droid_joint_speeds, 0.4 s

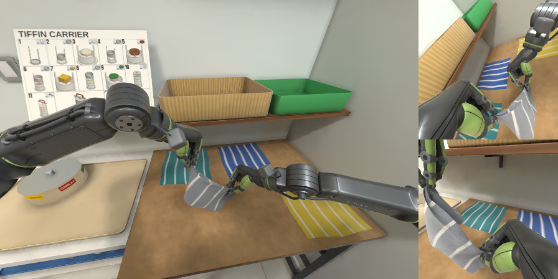R joints 66 73 -74 136 -123 40 -102, 396 -128 912, -2 61 -79, 99 11 6, 0, tips 16 38 125, 25 49 125, 3 46 125, -10 43 56, -22 42 51. L joints 98 31 -71 114 82 -76 36, 414 -9 1045, 4 -3 -100, -63 77 -5, 0, tips 16 -34 124, 24 -46 124, 4 -42 123, -10 -43 56, -22 -41 51. Torso joints 339. Base. Head -9 34. Camera 109 -15 1326, 81 -12 -57, -15 -99 0

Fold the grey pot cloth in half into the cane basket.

[0.35, -0.01, 0.13, 0.04, 0.28, 0.56, -0.28, 1.00, 0.000, 0.000, 0.000, 0.000, 0.000, 0.000, 0.000, 0.000, 0.000, 0.000, 0.000, 0.000, 0.000, 0.000, 0.000, 0.04, 0.01, -0.08, 0.18, -0.32, -0.15, 0.63, 1.00, 0.000, 0.000, 0.000, 0.000, 0.000, 0.000, 0.000, 0.000, 0.000, 0.000, 0.000, 0.000, 0.000, 0.000, 0.000, 0.000, 0.000, 0.000, 0.000, 0.00, 0.00]
